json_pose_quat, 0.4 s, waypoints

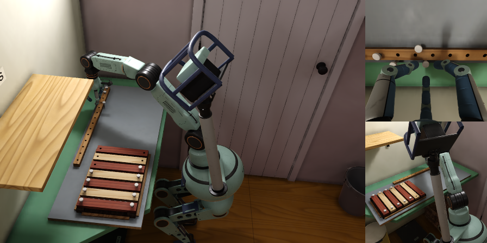R 529 -278 78, -1 0 -100, 58 81 0, 36, tips 0 -26 147, 23 13 146, -23 13 147. Base. Camera 182 1256 1262, -7 -76 -65, -100 3 6
{"arm": {"position": [0.529, -0.278, 0.078], "rotation": [0.003, -0.307, -0.952, -0.001], "gripper": 0.036, "thumb": [0.000, -0.026, 0.147], "index": [0.023, 0.013, 0.146], "middle": [-0.023, 0.013, 0.147]}, "base": [0.000, 0.000, 0.000]}

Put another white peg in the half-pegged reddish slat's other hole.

{"arm": {"position": [0.529, -0.279, 0.073], "rotation": [0.001, -0.307, -0.952, 0.000], "gripper": 0.035, "thumb": [0.000, -0.023, 0.147], "index": [0.021, 0.012, 0.147], "middle": [-0.020, 0.011, 0.147]}}
